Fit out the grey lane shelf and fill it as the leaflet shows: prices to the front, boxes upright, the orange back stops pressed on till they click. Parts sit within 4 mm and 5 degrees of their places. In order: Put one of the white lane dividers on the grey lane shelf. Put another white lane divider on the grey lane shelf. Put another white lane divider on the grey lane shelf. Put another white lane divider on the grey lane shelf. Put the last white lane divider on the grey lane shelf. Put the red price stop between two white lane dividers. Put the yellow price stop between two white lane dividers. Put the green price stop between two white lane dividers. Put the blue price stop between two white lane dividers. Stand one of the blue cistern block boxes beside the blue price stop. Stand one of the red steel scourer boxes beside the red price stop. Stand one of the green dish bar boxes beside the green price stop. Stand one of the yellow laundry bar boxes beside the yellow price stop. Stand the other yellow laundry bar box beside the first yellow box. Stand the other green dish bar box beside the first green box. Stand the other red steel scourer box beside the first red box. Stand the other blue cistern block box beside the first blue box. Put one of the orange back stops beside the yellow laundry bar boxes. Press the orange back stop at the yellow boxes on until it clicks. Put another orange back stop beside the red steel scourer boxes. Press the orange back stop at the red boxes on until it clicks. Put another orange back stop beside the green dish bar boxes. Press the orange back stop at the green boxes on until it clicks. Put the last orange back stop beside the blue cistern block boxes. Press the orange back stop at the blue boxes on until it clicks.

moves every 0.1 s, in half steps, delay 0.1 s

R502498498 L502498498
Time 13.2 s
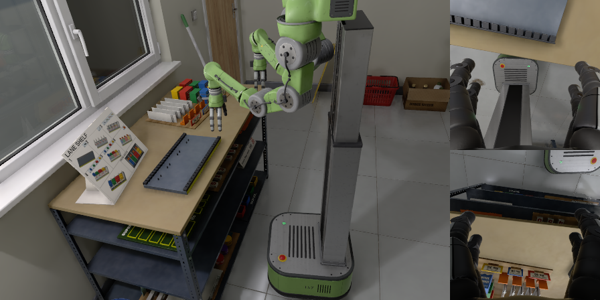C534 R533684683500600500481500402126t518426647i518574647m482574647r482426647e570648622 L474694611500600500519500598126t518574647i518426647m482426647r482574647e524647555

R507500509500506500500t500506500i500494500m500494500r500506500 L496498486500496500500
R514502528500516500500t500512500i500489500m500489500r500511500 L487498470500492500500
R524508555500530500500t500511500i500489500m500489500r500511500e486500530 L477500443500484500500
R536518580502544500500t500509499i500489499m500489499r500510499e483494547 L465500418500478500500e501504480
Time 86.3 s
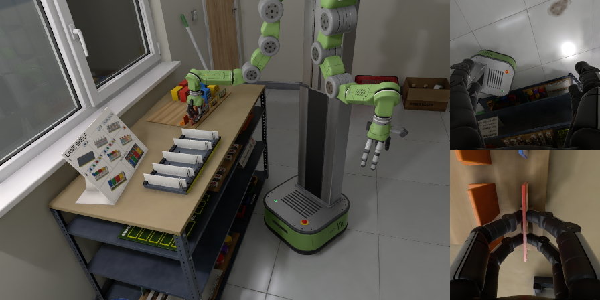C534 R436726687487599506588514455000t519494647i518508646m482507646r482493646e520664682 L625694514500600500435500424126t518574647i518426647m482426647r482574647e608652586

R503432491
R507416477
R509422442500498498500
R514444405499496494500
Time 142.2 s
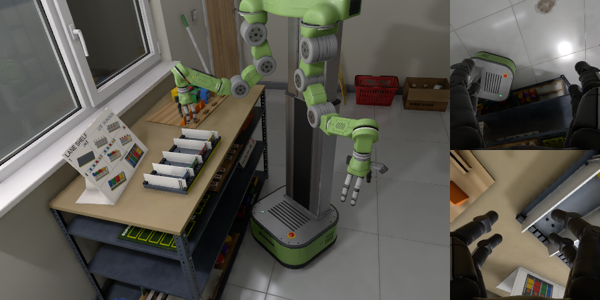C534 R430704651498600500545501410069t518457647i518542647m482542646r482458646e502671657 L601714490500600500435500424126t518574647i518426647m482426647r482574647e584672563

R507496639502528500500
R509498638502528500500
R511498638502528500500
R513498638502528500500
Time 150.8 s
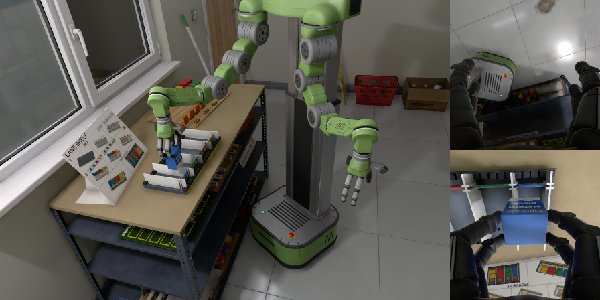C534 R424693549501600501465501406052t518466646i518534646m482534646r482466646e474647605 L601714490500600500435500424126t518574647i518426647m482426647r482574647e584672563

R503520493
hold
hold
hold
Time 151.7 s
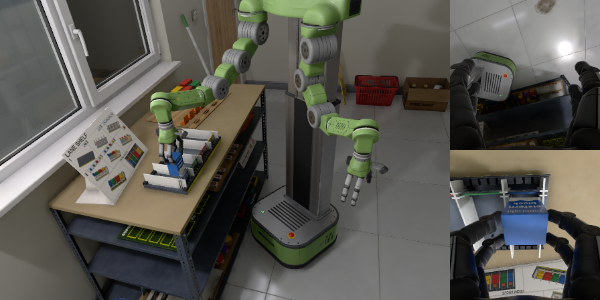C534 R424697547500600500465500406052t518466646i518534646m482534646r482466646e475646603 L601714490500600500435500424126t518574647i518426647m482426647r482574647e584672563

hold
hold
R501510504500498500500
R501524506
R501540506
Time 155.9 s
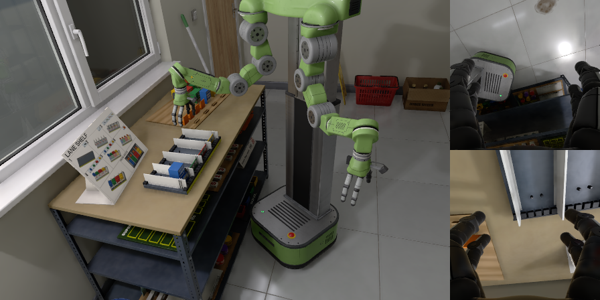C534 R428699639495600504452501412104t518440647i518560647m482560647r482440647e500667653 L601714490500600500435500424126t518574647i518426647m482426647r482574647e584672563

R509504640504508501500
R509502640504508501500
R509502642505506503500
R509502640505506503500
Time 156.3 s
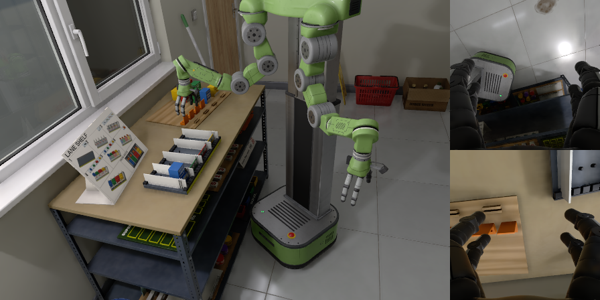C534 R430699668494600505448501415104t518440647i518560647m482560647r482440647e504668660 L601714490500600500435500424126t518574647i518426647m482426647r482574647e584672563

R509502640504508501500
R509502640502508502500
R509502642503506504500
R511502640505506503500
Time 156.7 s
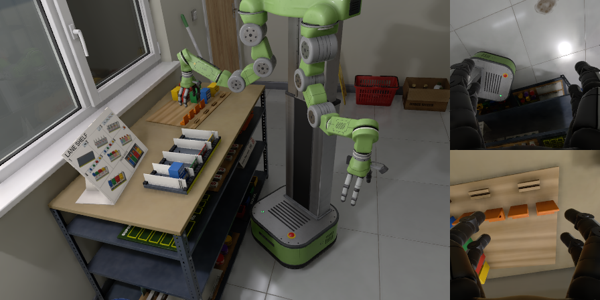C534 R431700696493600506443501418104t518440647i518560647m482560647r482440647e501668667 L601714490500600500435500424126t518574647i518426647m482426647r482574647e584672563

R511502630504508501500
R509506614504506501500
R507512584504504501500
R506516552502502502500
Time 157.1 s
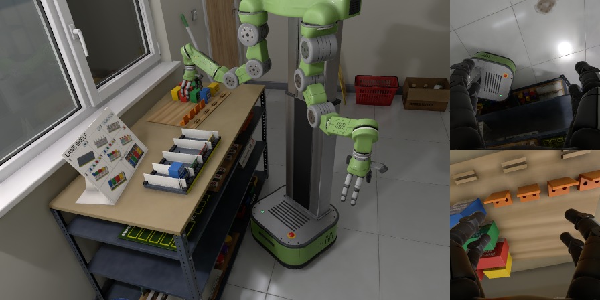C534 R432701722491599508440501420104t518440647i518560647m482560647r482440647e497667677 L601714491500600500435500424126t518574647i518426647m482426647r482574647e584672563

R504512524502502502500
hold
hold
hold
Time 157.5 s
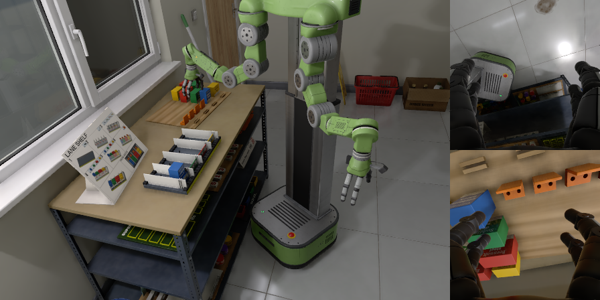C534 R433703729491599509439501421104t518440647i518560647m482560647r482440647e496668680 L601714491500600500435500424126t518574647i518426647m482426647r482574647e584672563

R502500502
hold
hold
R502500500
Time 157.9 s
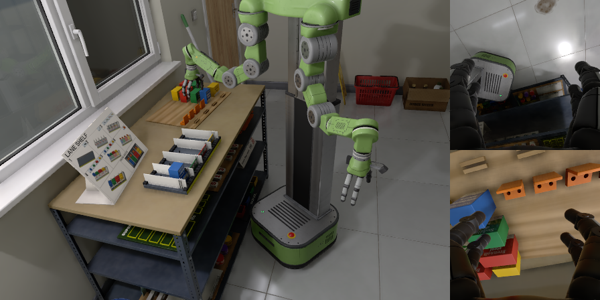C534 R433703729491599509439502421104t518440647i518560647m482560647r482440647e496668680 L601714491500600500435500424126t518574647i518426647m482426647r482574647e584672563

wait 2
R502500500
hold
B497498502
B490494509
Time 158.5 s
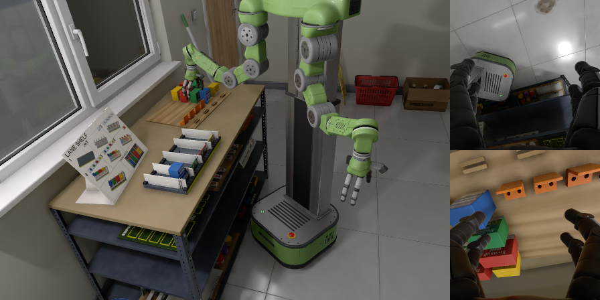C534 R433704729491599509439502421104t518440647i518560647m482560647r482440647e496668680 L601714491500600500435500424126t518574647i518426647m482426647r482574647e584672563

B478487518
B467480528
B458473535
B451469541
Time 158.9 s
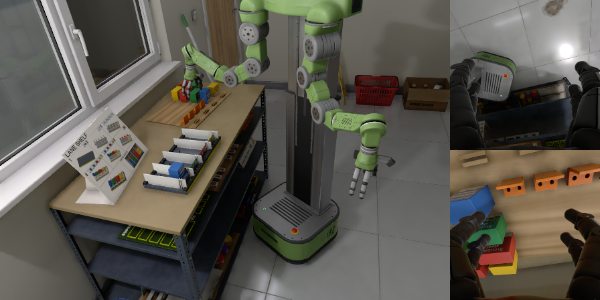C534 R432703731490599509444502417104t518440647i518560647m482560647r482440647e498668685 L614715502500600501440500420126t518574647i518426647m482426647r482574647e591672572

B446466545
B444465547
B446465546
B451468542
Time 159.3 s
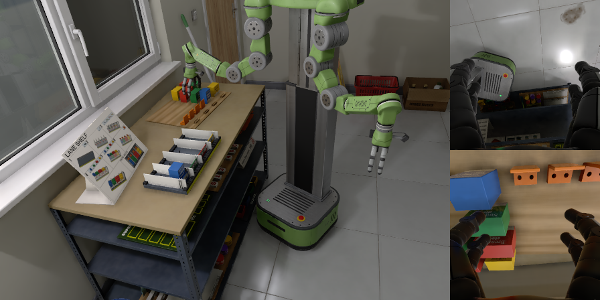C534 R430704738489599507455501411104t518440647i518560647m482560647r482440647e500668699 L640714535500600500451500413126t518574647i518426647m482426647r482574647e608672599

B457472537
B465478530
B475485521
B487492511
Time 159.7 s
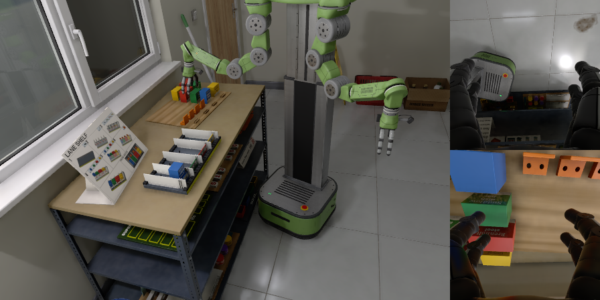C534 R427704743489599506464501407104t518440647i518560647m482560647r482440647e501668712 L656713562500600499460499408126t518574647i518426647m482426647r482574647e619672624

hold
hold
hold
hold
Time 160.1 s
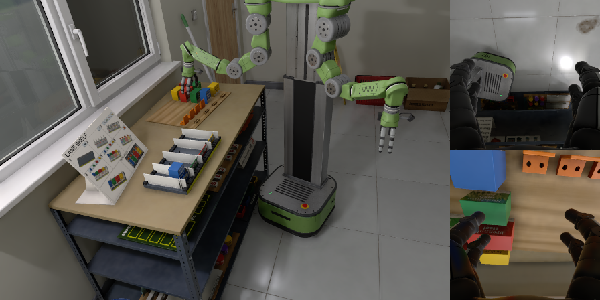C534 R426704742488599506465502406104t518440647i518560647m482560647r482440647e501668714 L657714564500600500461500408126t518574647i518426647m482426647r482574647e620672628

hold
R501500510
R498498525
R492498542500502502500
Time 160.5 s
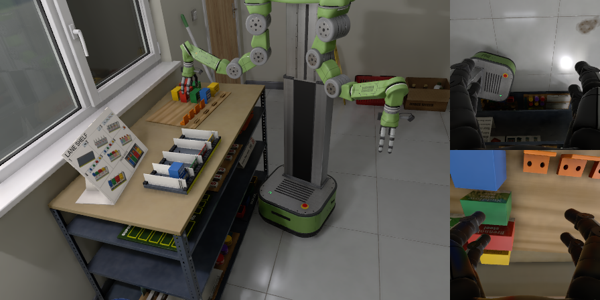C534 R426704743489599506465501406104t518440647i518560647m482560647r482440647e501668714 L657714564500600500461500408126t518574647i518426647m482426647r482574647e620672628

R485498573500504502500
R479504600500506502500
R474508621501506504500
R473510631501508504500
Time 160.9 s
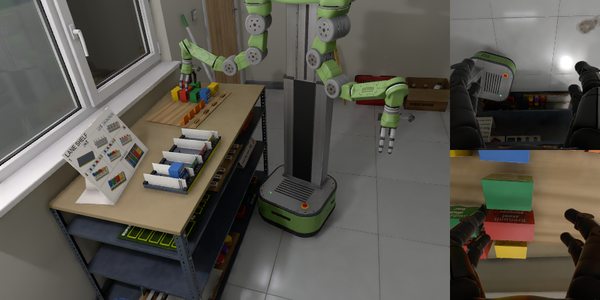C534 R422704759488599506462501407104t518440647i518560647m482560647r482440647e496666721 L657714564500600500461500408126t518574647i518426647m482426647r482574647e620672628

R474510635501508504500
R476510633501508506500
R478510623503506506500
R480510608503506506500
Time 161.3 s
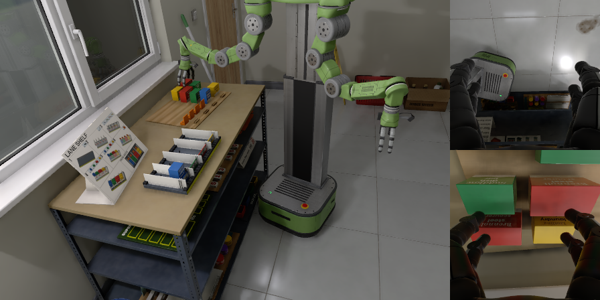C534 R416707787487599506457499410104t518440647i518560647m482560647r482440647e487658736 L657714564500600500461500408126t518574647i518426647m482426647r482574647e620672628

R484510579
R492510552503504504500
R498506525
R499502506
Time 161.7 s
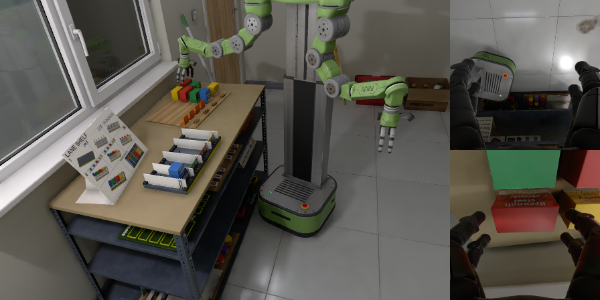C534 R413710802485599506455499411104t518440647i518560647m482560647r482440647e481648747 L657714564500600500461500408126t518574647i518426647m482426647r482574647e620672628

hold
hold
hold
R502498500
R502498498
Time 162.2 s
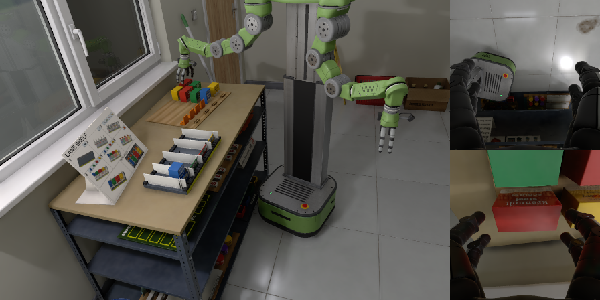C534 R412710802485599507455500411104t518440647i518560647m482560647r482440647e481648748 L657714564500600500461500408126t518574647i518426647m482426647r482574647e620672628

R501496496
hold
hold
hold
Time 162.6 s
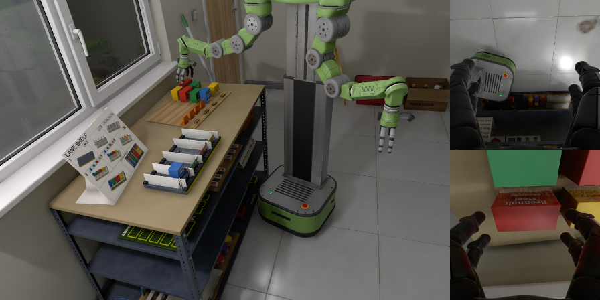C534 R412710802485599507455500411104t518440647i518560647m482560647r482440647e481648747 L657714564500600500461500408126t518574647i518426647m482426647r482574647e620672628

R502510498
R501522496502498502500
R503528495
R503526495t500504500i500497500m500497500r500503500
R502516498500500500500t500506500i500491500m500492500r500508500
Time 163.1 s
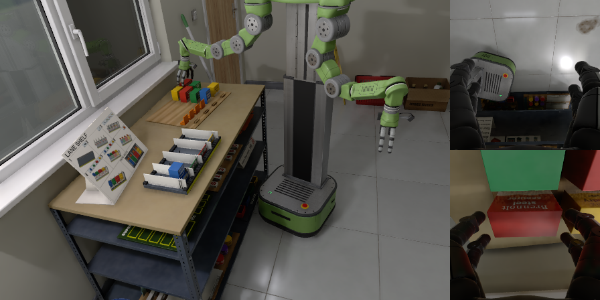C534 R412714801484598508456500410104t518440647i518560647m482560647r482440647e481650747 L657714564500600500461500408126t518574647i518426647m482426647r482574647e620672628

R502506500i500495500m500495500r500510500
Ri500495500m500495500r500505500
R502498500t500500501i500494501m500495501r500504501
Rt500507501i500483501m500484501r500514501
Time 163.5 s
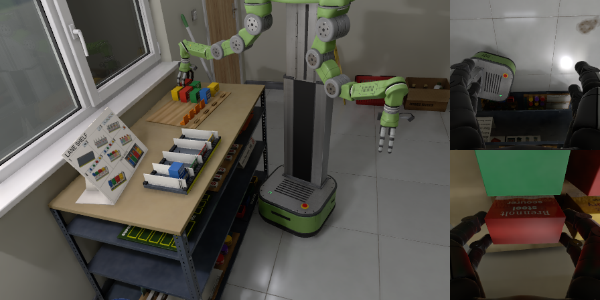C534 R412716801484598508456500410096t518444647i518556646m482556646r482445646e481650747 L657714564500600500461500408126t518574647i518426647m482426647r482574647e620672628

Rt500515501i500474500m500474500r500524500
R502496500t500517500i500474499m500474499r500528499
R502480500
R502456500
R502424500
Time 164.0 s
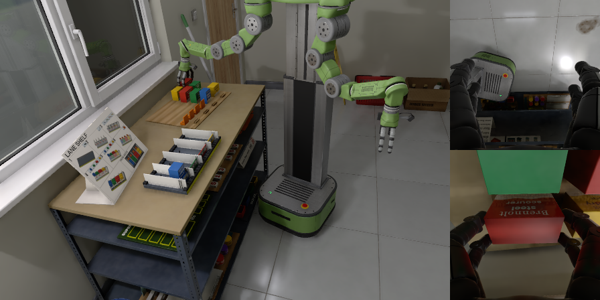C534 R412714801484598508456500410092t518445647i518553647m482553647r482445647e481650747 L657714564500600500461500408126t518574647i518426647m482426647r482574647e620672628

R503404493
R507402467
R510420434
R513450401500498498500
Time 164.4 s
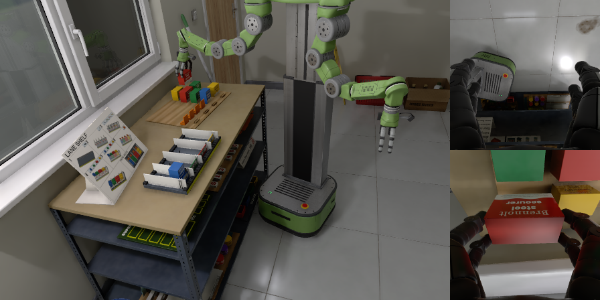C534 R413696797484598508456500410092t518445647i518553647m482553647r482445647e482648745 L657714564500600500461500408126t518574647i518426647m482426647r482574647e620672628

R516480380
R519498368498498498500
R519500368498498498500
R519500368498496498500
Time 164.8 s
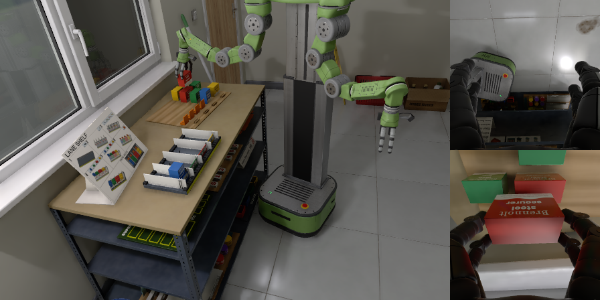C534 R416692773483598509457501410092t518445647i518553647m482553647r482445647e487657732 L657714564500600500461500408126t518574647i518426647m482426647r482574647e620672628

R519500368
R519500370
R519500370498498498500
R519502370
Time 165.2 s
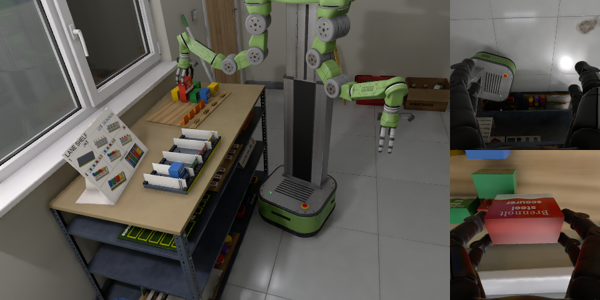C534 R420691746483598508458500409092t518445647i518553647m482553647r482445647e495663718 L657714564500600500461500408126t518574647i518426647m482426647r482574647e620672628

R519502370498498498500
R519500370e531500451 Le500502500
R519500370500498498500
R519500370500496498500
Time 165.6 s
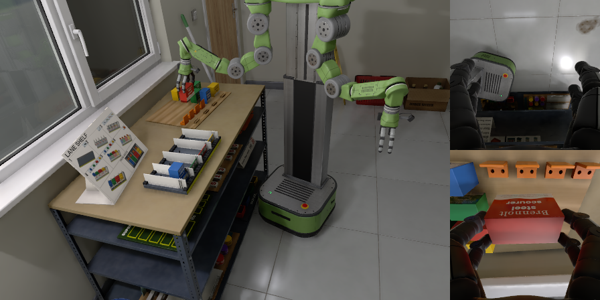C534 R424691719483598508459501409092t518445647i518553647m482553647r482445647e501666707 L657714564500600500461500408126t518574647i518426647m482426647r482574647e620672628

R519502370
R517498372498498500500
R519500372498498500500
R519500372
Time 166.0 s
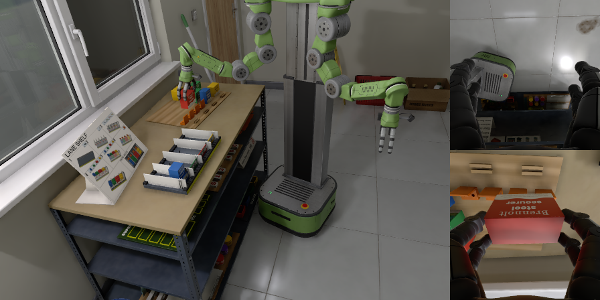C534 R428691692483598509460501408092t518445647i518553647m482553647r482445647e505666698 L657714564500600500461500408126t518574647i518426647m482426647r482574647e620672628

R519500372498498498500
R517498372498496500500
R517498372498496500500
R519498372
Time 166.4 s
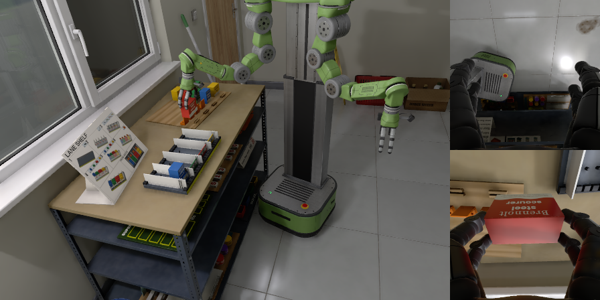C534 R432692665483598508462501407092t518445647i518553647m482553647r482445647e505666689 L657714564500600500461500408126t518574647i518426647m482426647r482574647e620672628

R519498372
R519498372498498500500
R517498372498496500500
R517498374
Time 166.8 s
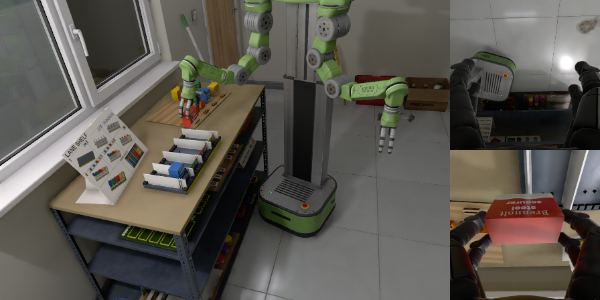C534 R436692638483598508463502407092t518445647i518553647m482553647r482445647e502664677 L657714564500600500461500408126t518574647i518426647m482426647r482574647e620672628

R517498374
R517498374498498500500
R517498374498496500500
R515506386
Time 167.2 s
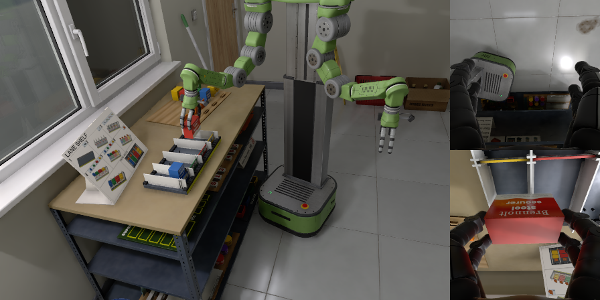C534 R439692611484598509464502407092t518445647i518553647m482553647r482445647e498660661 L658714564500600500461500408126t518574647i518426647m482426647r482574647e620672628

R514518405
R508528442
R503532477
R500522498
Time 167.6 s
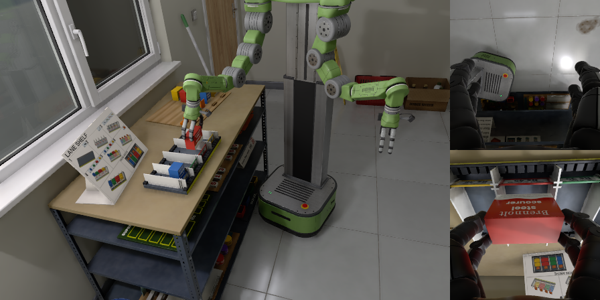C534 R442697594483598509465502406092t518445647i518553647m482553647r482445647e496655649 L658714564500600500461500408126t518574647i518426647m482426647r482574647e620672628

R499508504
hold
Re505478507
Re505478505
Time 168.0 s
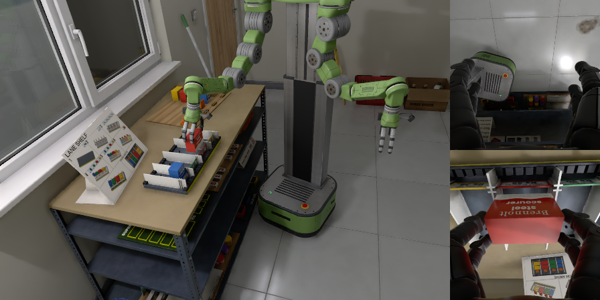C534 R442699594483598508465501406092t518445647i518553647m482553647r482445647e497656649 L658714564500600500461500408126t518574647i518426647m482426647r482574647e620672628

Re505478505
Re505478505
R499496504
Re503478506
Re505470507
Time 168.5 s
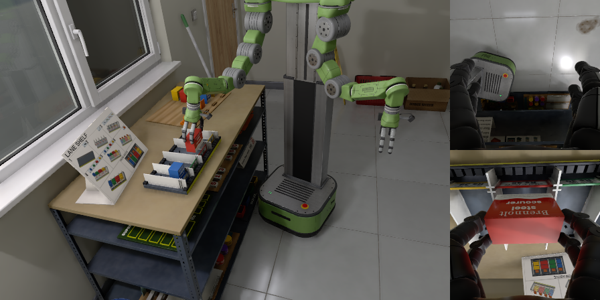C534 R442699594483598507465501406092t518445647i518553647m482553647r482445647e497656649 L658714564500600500461500408126t518574647i518426647m482426647r482574647e620672628

hold
Re505478505
hold
hold
R501514504
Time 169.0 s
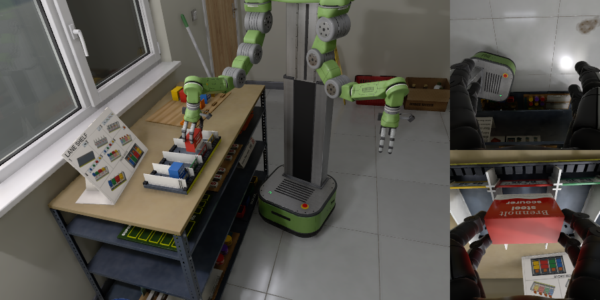C534 R442699594483598507465501406092t518445647i518553647m482553647r482445647e497655649 L658714564500600500461500408126t518574647i518426647m482426647r482574647e620672628

R501532504
R501546504498498500500
R500546502
R501542504
